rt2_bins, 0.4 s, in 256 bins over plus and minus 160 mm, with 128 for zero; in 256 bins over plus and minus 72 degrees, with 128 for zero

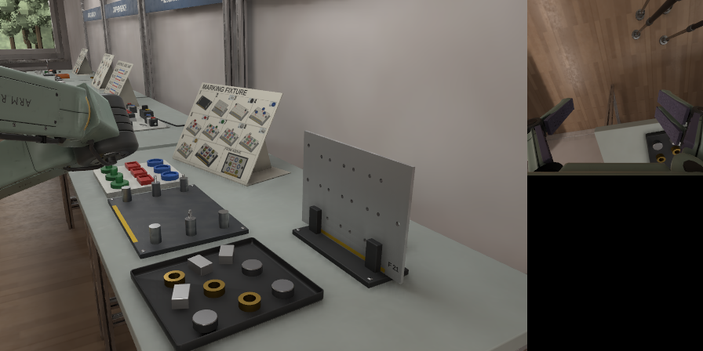R 395 -396 1031, 0 0 -100, 0 100 0, 120. Base. Camera 585 -807 1305, 29 90 -31, 95 -31 0

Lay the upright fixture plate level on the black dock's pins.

0 128 128 128 128 128 128 0 215 161 145
